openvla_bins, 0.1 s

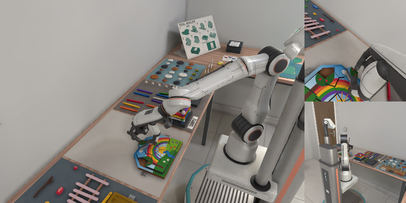R -42 189 1033, -7 84 53, -96 -21 21, 13, tips 24 42 155, 25 88 157, 9 64 89, -14 60 80, -31 59 72. Camera 787, -1 -82 -57

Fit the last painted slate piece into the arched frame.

128 131 124 129 145 139 0 128 128 128 128 128 128 128 128 128 128 128 128 128 128 128
